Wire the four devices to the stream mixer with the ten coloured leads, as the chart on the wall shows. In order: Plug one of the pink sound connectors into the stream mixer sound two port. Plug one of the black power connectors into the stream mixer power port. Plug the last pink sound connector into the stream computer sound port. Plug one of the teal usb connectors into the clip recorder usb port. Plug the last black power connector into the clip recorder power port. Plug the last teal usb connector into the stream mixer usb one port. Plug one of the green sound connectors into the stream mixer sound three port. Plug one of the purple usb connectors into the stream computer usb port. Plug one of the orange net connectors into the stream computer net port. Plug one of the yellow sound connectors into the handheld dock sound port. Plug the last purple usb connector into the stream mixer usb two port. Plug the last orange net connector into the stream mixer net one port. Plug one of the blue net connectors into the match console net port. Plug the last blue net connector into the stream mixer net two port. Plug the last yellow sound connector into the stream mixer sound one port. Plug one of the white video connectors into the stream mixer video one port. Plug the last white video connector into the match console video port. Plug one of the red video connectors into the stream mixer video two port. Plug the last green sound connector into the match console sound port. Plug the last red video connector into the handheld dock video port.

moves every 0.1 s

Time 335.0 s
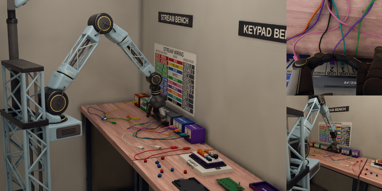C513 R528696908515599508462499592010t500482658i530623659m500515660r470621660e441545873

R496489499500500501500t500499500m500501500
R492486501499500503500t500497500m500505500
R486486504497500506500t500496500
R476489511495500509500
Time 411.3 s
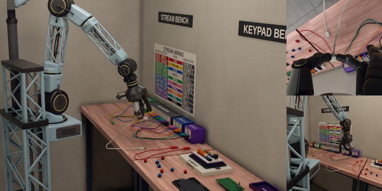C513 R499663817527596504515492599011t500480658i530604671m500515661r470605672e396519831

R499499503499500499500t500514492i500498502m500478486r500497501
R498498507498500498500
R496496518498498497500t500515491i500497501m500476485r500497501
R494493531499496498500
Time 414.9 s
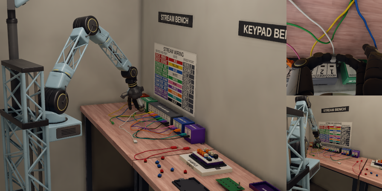C513 R497696972525595517460494591011t500480659i530595676m500514661r470595676e418551901

hold
hold
hold
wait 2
R505500501499500500500
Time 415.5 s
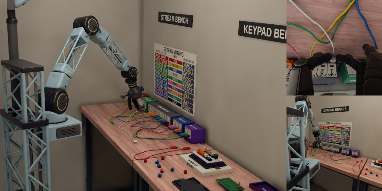C513 R497695972525595517460494591011t500480659i530595676m500514661r470595676e418551900

R509500503498500500500
R512500504498500500500
R511499504498500500500
R511499503498500500500
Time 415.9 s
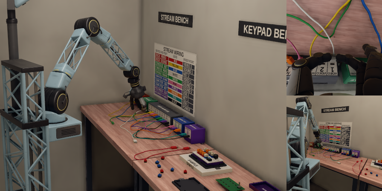C513 R501695973525596515460496591011t500480659i530595676m500514661r470595676e420553903

R510500503498500500500
R508501502
R505501502
R503501501
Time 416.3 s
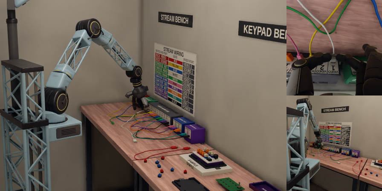C513 R504696974525596513460498591011t500480659i530595676m500514661r470595676e421555904

R503501501
R504501501
R505501502
R505500502
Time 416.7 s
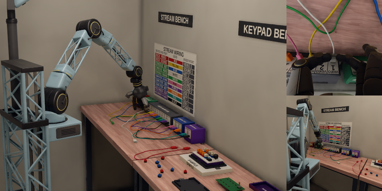C513 R505696974525596513460498591011t500480659i530595676m500514661r470595676e422556904

R506501502
hold
R505500501500500499500
hold
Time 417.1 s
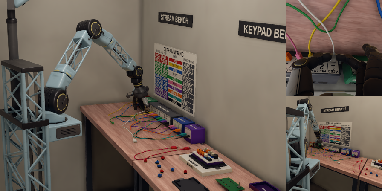C513 R506696975525596513459498591011t500480659i530595676m500514661r470595676e422556905

hold
hold
R504500501t500515490i500499501m500477485r500499501
R505500501500501500500t500511494m500484491
R503499501t500504498i500499500m500494497r500499500
